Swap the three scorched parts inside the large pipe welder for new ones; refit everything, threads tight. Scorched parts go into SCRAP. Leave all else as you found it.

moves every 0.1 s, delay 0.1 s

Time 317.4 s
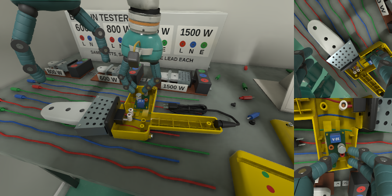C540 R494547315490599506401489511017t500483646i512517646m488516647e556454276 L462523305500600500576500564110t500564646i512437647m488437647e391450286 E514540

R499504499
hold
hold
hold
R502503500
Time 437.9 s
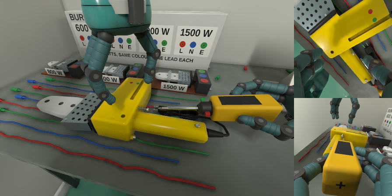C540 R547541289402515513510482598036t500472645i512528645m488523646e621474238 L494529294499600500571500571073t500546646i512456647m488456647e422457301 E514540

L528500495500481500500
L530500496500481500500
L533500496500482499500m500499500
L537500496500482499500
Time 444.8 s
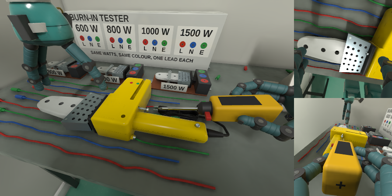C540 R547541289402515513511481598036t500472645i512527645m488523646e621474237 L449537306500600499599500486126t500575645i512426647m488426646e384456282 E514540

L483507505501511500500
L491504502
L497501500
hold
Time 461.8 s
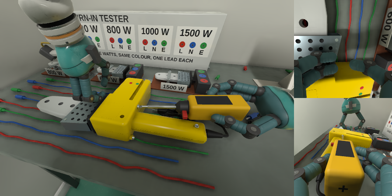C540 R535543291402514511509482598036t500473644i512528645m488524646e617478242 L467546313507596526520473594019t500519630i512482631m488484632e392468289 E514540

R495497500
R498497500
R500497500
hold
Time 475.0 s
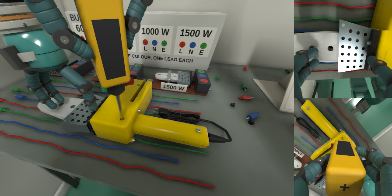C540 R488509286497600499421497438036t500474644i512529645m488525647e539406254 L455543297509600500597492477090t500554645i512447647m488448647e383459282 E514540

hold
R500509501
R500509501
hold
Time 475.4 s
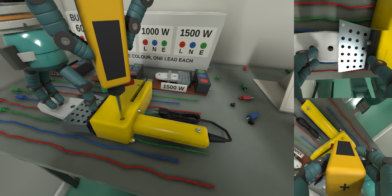C540 R488509286497600499421497438036t500474644i512529645m488525647e539406254 L455543297509600500597492477090t500554646i512447647m488448647e383459282 E514540

R501509501
hold
R501509500
R501510500
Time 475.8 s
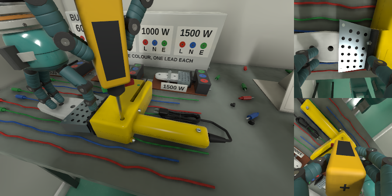C540 R488509286497600499421497438036t500474644i512529646m488525647e539406254 L455543297508600500597492477090t500554646i512447647m488448647e383459281 E514540

hold
hold
hold
R501510501
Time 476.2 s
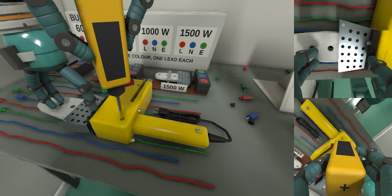C540 R488509286497600499421497438036t500474644i512529646m488525647e539406254 L455543297508600500597492477090t500554646i512447647m488448647e383459282 E514540

Lt500495501
R500510501
R500511501
hold
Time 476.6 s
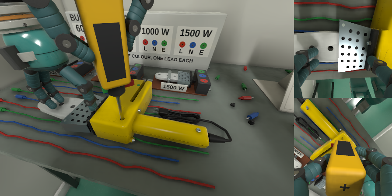C540 R488510286497600499421497438036t500474644i512529646m488525647e539406254 L455543297508600500597492477090t500554645i512447647m488448647e383459282 E514540

hold
Lt500495502
hold
R501511500
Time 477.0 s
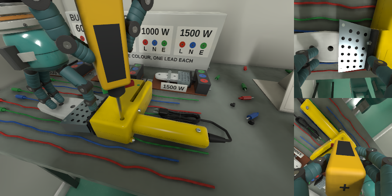C540 R488510286497600499421497438036t500474644i512529646m488525647e539406254 L455543297508600500597492477090t500554645i512447647m488448647e383459282 E514540

hold
Lt500495502
hold
R500510501
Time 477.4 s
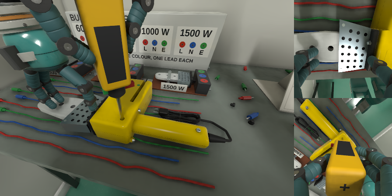C540 R488510286497600499421497438036t500474644i512529646m488525647e539406254 L455543297508600500597492477090t500554646i512447647m488448647e383459282 E514540

Lt500496502
R501510501
hold
hold
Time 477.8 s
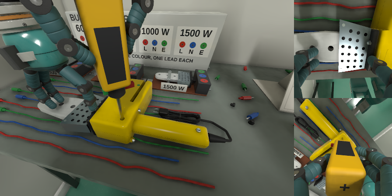C540 R488511286497600499422497437035t500474644i512526645m488526647e538406254 L455543297508600500597492477090t500555646i512447647m488448647e383459282 E514540

hold
R501507501
R501505501
R501503500
R501502500
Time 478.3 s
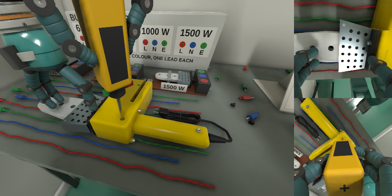C540 R488511286497600499423497436035t500474644i512526645m488526647e539406254 L455543297508600500597492477090t500555646i512447647m488448647e383459281 E514540

R501502501 Lt500495501
hold
hold
R500501501500501500500
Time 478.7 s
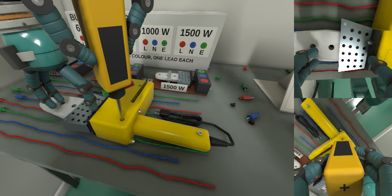C540 R488510285497600498422497437035t500474644i512526646m488526647e539406254 L455543297508600500597492476091t500555645i512447647m488448647e383458281 E514540

R500500501500499500500
R500500501500498500500
R500500500500499500500
R500499500500500500500
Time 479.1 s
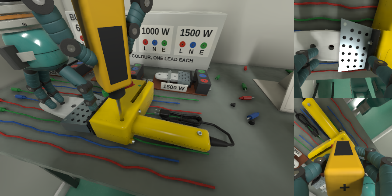C540 R488510285497600498425497434035t500474644i512527646m488526647e539406254 L455543297508600500597492476091t500555645i512447647m488448647e383458281 E514540

hold
hold
R500499501500500500500 Lt500494502
R500499500500499500500
hold
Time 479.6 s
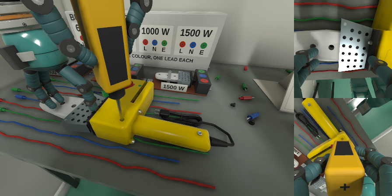C540 R488510285497600498426497433035t500474644i512527646m488526647e539406254 L455543297508600500597492476091t500555646i512447647m488448647e383458281 E514540

hold
hold
R500493501
R499488501
R499484501i500467486
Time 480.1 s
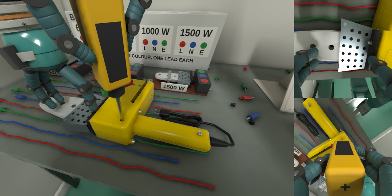C540 R488508285497600499426497433035t500474644i512527646m488526647e540405253 L455543297508600500597492476091t500555646i512447647m488448647e383458281 E514540

R499483500 Lt500493501
R500480501
R503480501
R517488500499503500500
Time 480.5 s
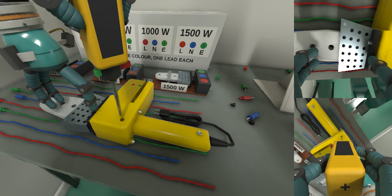C540 R489499285497600498425497434035t500474644i512527646m488526647e543402250 L455543297508600500597492476090t500555645i512447647m488448647e383459281 E514540

R533496499500506500500
R545503498500508500500
R550506497500509500500 Lt500493502
R552508497500510500500
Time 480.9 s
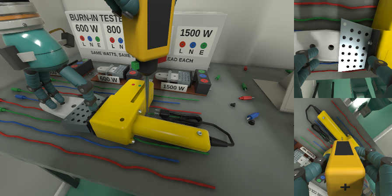C540 R509500283497600499417497444035t500474644i512527646m488526647e555398247 L455543297508600500597492476090t500555645i512447647m488448647e383459281 E514540

R551507497500510500500e536497490
R542505497500508500500e536502494
R530504498499505500500e530505497
R516503500499503499500e516504500
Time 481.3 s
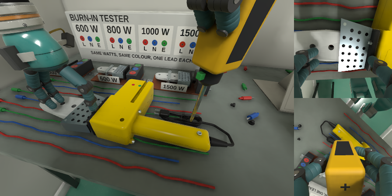C540 R524503282496600499412496452035t500474644i512527646m488526647e571398244 L455543297508600500597492476090t500555645i512447647m488448647e383459281 E514540

R504500501500501499500
R499499501
hold
hold
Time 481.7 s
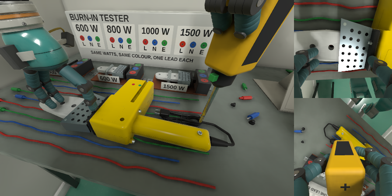C540 R526502282497600499412497453035t500474644i512527646m488526647e572398243 L456543297508600500597492476090t500555645i512447647m488448647e383458281 E514540

hold
R500500502
R499500502
R499500502
hold
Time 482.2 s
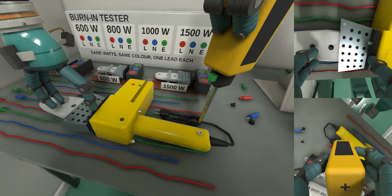C540 R525503282497600499412497453035t500474644i512527646m488526647e571398244 L455543297508600500597492476090t500555645i512447647m488448647e383458281 E514540

R500500501 Lt500493502
hold
R501502499
R501505497
R501507495500500501500 L496515496
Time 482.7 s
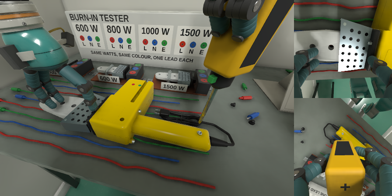C540 R526504282497600499412497453035t500474644i512527646m488526647e571398244 L455543297508600500597492476090t500555646i512447647m488448647e383458281 E514540

R501507495500499501500
R501505497 L496516496
R501503499
hold
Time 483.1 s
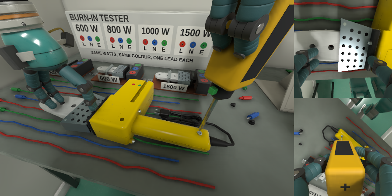C540 R526507280496600499412496452035t500474644i512527646m488526647e571399244 L455543297509600500597491476090t500555646i512447647m488448647e383458281 E514540

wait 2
R500500500
hold
R501502500
R501503501
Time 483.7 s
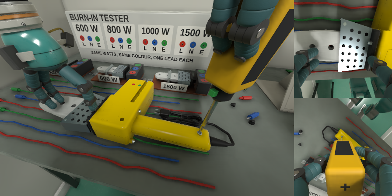C540 R526507279496600499412496452035t500474644i512527646m488526647e571399244 L455543297509600500597491476090t500555646i512447647m488448647e383458281 E514540

R500504501
R500503501
R500501501
hold
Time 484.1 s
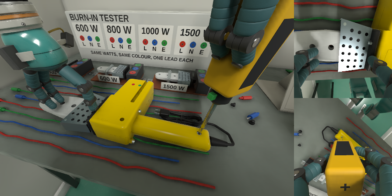C540 R526508279496600499412496452035t500474644i512527646m488526647e571399245 L455543297509600500597491476090t500555646i512447647m488448647e383458281 E514540

hold
R500503501
R500505501
R500507501
R501508501
R501508501
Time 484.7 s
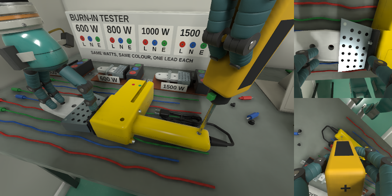C540 R526509280496600500412496452035t500474644i512527646m488526647e571400245 L455543297509600500597491477090t500555646i512447647m488448647e383459281 E514540

Ri500468487
R501508500
Lt500493502
R501509500
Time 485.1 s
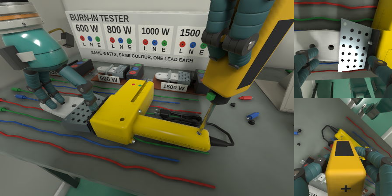C540 R526509280496600500412496452035t500474644i512527646m488526647e571400246 L455543297509600500597491477090t500555646i512447647m488448647e383459281 E514540

hold
hold
R502509500
hold
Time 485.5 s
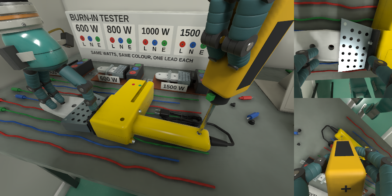C540 R526509280496600500413496451035t500474644i512527646m488526647e571400246 L455543297509600500597491477091t500555646i512447647m488448647e383459281 E514540

hold
hold
R501509499
hold
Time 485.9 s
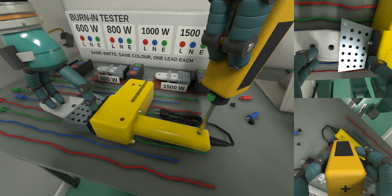C540 R526509280496600500413496451035t500474644i512527646m488526647e571400246 L455543297509600500597491477091t500555646i512447647m488448647e383459281 E514540

R501509500
R501509500
R501509500
R501509500
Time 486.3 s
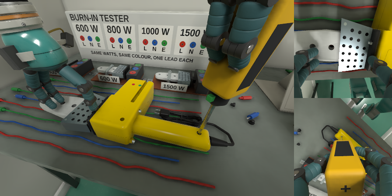C540 R526509280496600500413496451035t500474644i512527646m488526647e571400246 L455543297509600500597491477091t500555646i512447647m488448647e383459281 E514540

R501509500
R501509500
R501510500 Lt500492502
hold
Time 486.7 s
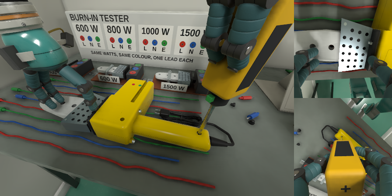C540 R526510280496600500413496451035t500474644i512527646m488526647e571400246 L455543297509600500597491477091t500555646i512447647m488448647e383458281 E514540

hold
hold
R501510500
hold
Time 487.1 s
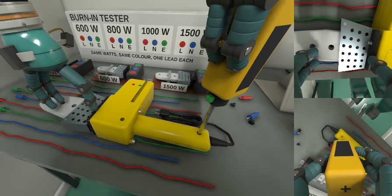C540 R526510280496600500413496451035t500474644i512527646m488526647e571400246 L455543297509600500597491477091t500555646i512447647m488448647e383459281 E514540

R501510500
hold
R501510500
R501510500
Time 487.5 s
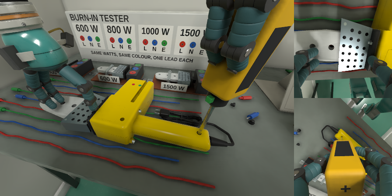C540 R526510280496600500413496451035t500475644i512527646m488526647e571400246 L455543297509600500597491477091t500555646i512447647m488448647e383459281 E514540

R501511500
Lt500492501
hold
hold
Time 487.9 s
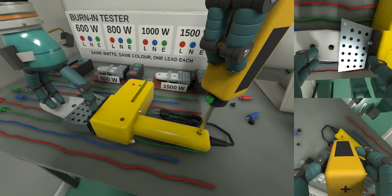C540 R526510280496600500413496451035t500474644i512527645m488526647e570400246 L456543297509600500597491477090t500555645i512447647m488448647e383459281 E514540

hold
Lt500492502
hold
hold
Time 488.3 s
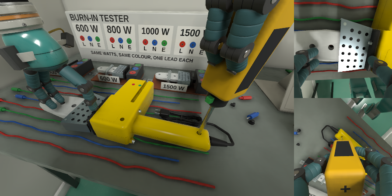C540 R526510280496600500413496451035t500474644i512527645m488526647e570400246 L455543297509600500597491477090t500555645i512447647m488448647e383459281 E514540

hold
hold
R501509500
hold
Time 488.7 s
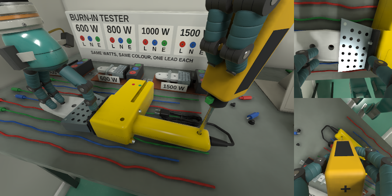C540 R526510280496600500413496451035t500474644i512527645m488526647e570400246 L455543297509600500597491477091t500555645i512447647m488448647e383459281 E514540

hold
hold
hold
Lt500492503
